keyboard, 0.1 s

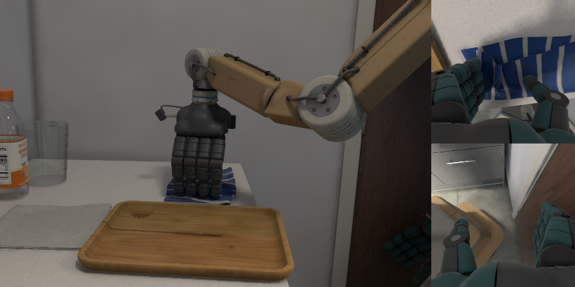R 616 624 1244, -66 75 4, 9 3 100, 156, tips 0 -96 181, 43 93 184, 14 93 184, -14 93 184, -43 93 184. L -21 298 1006, 0 100 -1, 15 1 99, 93, tips 0 61 181, 43 -58 183, 14 -58 183, -14 -58 183, -43 -58 183. Camera 1245, 1 21 98, 100 -3 0

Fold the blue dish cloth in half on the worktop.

L> f2
